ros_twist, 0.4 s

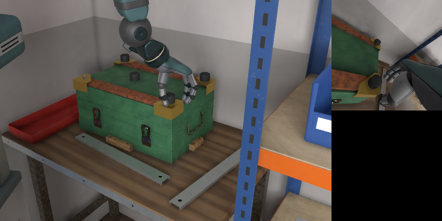R 315 -405 204, 0 0 -100, 51 -86 0, 45, tips 14 16 124, 21 76 126, 4 76 125. Base. Camera -583 -466 634, 88 9 -46, 9 -100 -1

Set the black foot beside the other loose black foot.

twist: {linear: {x: 0.056, y: 0.041, z: 0.004}, angular: {x: 0.00, y: 0.01, z: 0.14}}
gripper: {position: 0.043}
thumb: {thumb_x: 0.003, thumb_y: 0.001, thumb_z: -0.001}
index: {index_x: 0.000, index_y: 0.000, index_z: 0.000}
middle: {middle_x: 0.000, middle_y: 0.000, middle_z: 0.000}
cmd_vel: {linear: {x: 0.000, y: 0.000}, angular: {z: 0.000}}
